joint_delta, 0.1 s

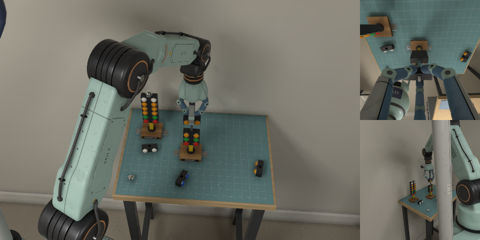R joints 7 25 91 -3 62 95, 488 -77 191, -10 -5 -99, -19 -98 7, 18, tips 0 -15 145, 12 4 144, -20 11 147. Torso joints 280. Base. Camera -310 -398 1149, 60 27 -75, 42 -91 0

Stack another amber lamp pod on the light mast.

R501520516499462501485t500505498i493501497m513491493 B500500500
